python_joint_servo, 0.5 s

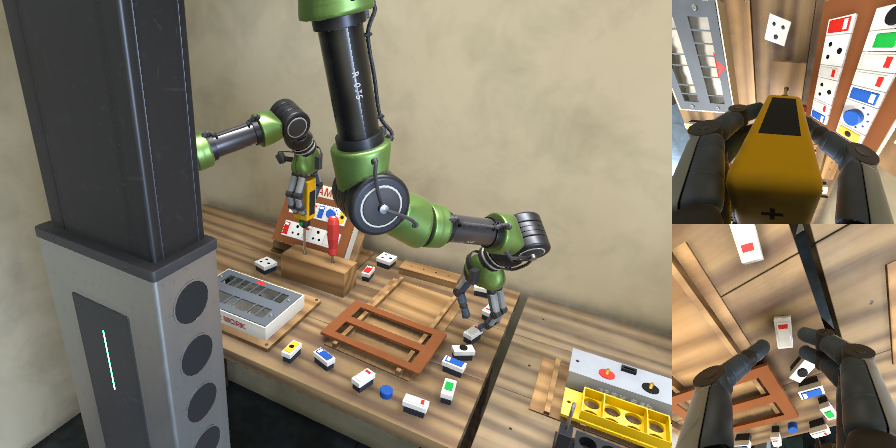R joints 42 5 72 37 -94 65, 401 -422 62, 0 0 -100, -34 -94 0, 31, tips 0 -24 145, 12 23 146, -12 23 146. L joints -30 -6 110 -17 -70 -150, 433 40 207, -5 -3 -100, 100 -3 -5, 35, tips 0 25 143, 12 -28 147, -12 -27 147. Torso joints 825. Base. Camera -527 -574 676, 80 44 -41, 49 -87 3
right.servo_j([0.735, 0.094, 1.258, 0.639, -1.642, 1.137])
right.gripper.move(0.031)
right.move_thumb(0.000, -0.024, 0.145)
right.move_index(0.012, 0.023, 0.146)
right.move_middle(-0.012, 0.023, 0.146)
left.servo_j([-0.532, -0.107, 1.916, -0.293, -1.226, -2.613])
left.gripper.move(0.035)
left.move_thumb(0.000, 0.025, 0.143)
left.move_index(0.012, -0.028, 0.147)
left.move_middle(-0.012, -0.027, 0.147)
torso.move(0.825)
base.move(0.000, 0.000, 0.000)

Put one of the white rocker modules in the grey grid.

right.servo_j([0.734, 0.095, 1.258, 0.639, -1.641, 1.138])
right.move_thumb(0.000, -0.025, 0.145)
left.servo_j([-0.530, -0.112, 1.778, -0.310, -1.091, -2.569])
left.gripper.move(0.020)
left.move_thumb(0.000, -0.010, 0.126)
left.move_index(0.012, 0.004, 0.134)
left.move_middle(-0.012, 0.004, 0.135)
